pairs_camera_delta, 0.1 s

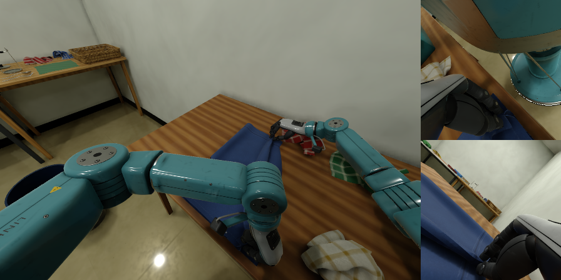R 283 -19 677, -39 43 81, -69 -72 5, 1, tips 16 32 124, 21 48 125, 4 47 126. L 93 260 379, -26 49 83, -65 -72 23, 0, tips 17 -42 125, 26 -55 126, 5 -57 124. Base. Head -9 43. Camera 480, 0 -73 -68

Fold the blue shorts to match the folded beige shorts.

R: position x=+3 y=+1 z=-1 grip=+21 thumb thumb_x=-1 thumb_y=-8 thumb_z=+0 index index_x=+0 index_y=+21 index_z=+1 middle middle_x=+0 middle_y=+25 middle_z=+2 | L: position x=+2 y=+1 z=-2 rotation rx=-0.1 ry=+0.0 rz=+0.0 grip=+21 thumb thumb_x=-2 thumb_y=+18 thumb_z=+0 index index_x=-4 index_y=-15 index_z=+0 middle middle_x=-1 middle_y=-13 middle_z=+1
